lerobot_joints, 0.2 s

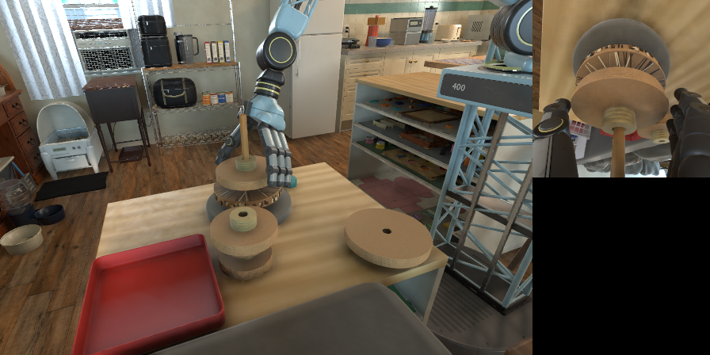R joints 44 46 32 111 -13 11 -129, 746 -143 113, 38 21 -90, -47 89 0, 152, tips 0 -98 173, 30 96 176, 0 96 175, -30 96 176. Torso joints 547. Base. Camera 962 481 431, -34 -82 -46, -91 40 -3
{"j1.pos": 43.8, "j2.pos": 46.5, "j3.pos": 31.8, "j4.pos": 111.1, "j5.pos": -12.9, "j6.pos": 10.7, "j7.pos": -129.3, "grip.pos": 100, "thumb_x.pos": 0.0, "thumb_y.pos": -97.5, "thumb_z.pos": 173.1, "index_x.pos": 30.3, "index_y.pos": 95.6, "index_z.pos": 175.7, "middle_x.pos": 0.0, "middle_y.pos": 96.0, "middle_z.pos": 175.3, "ring_x.pos": -30.3, "ring_y.pos": 95.6, "ring_z.pos": 175.6, "t1.pos": 546.8, "forward.pos": 0.0, "left.pos": 0.0, "turn_left.pos": 0.0}

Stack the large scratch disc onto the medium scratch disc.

{"j1.pos": 43.6, "j2.pos": 46.7, "j3.pos": 31.5, "j4.pos": 110.9, "j5.pos": -13.0, "j6.pos": 10.5, "j7.pos": -129.2, "grip.pos": 100, "thumb_x.pos": 0.0, "thumb_y.pos": -96.6, "thumb_z.pos": 173.3, "index_x.pos": 30.3, "index_y.pos": 95.4, "index_z.pos": 175.8, "middle_x.pos": 0.0, "middle_y.pos": 96.3, "middle_z.pos": 174.8, "ring_x.pos": -30.3, "ring_y.pos": 95.7, "ring_z.pos": 175.1, "t1.pos": 546.8, "forward.pos": 0.0, "left.pos": 0.0, "turn_left.pos": 0.0}
